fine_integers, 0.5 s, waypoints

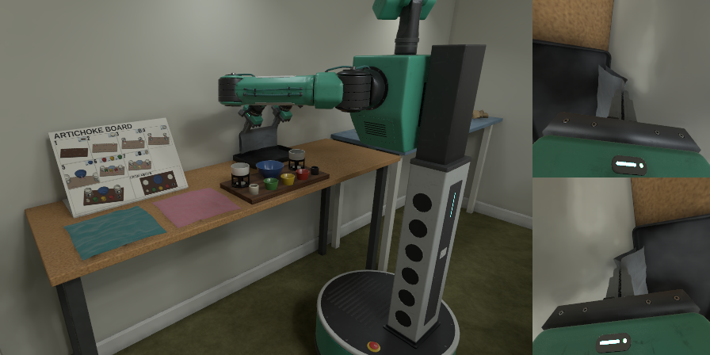R 757 -28 153, 57 0 -82, -82 1 -57, 2. L 754 164 154, 58 -1 -82, 82 0 58, 2. Base. Camera -587 1143 523, 72 -60 -35, -64 -77 -1
75668,-2751,15336,-18660,18800,-5924,203,75350,16430,15357,18676,18709,5855,192,0,0,0

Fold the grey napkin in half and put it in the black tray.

76579,-2928,12958,-18640,18858,-6024,287,76275,16760,12953,18661,18774,5936,0,1,-6,1
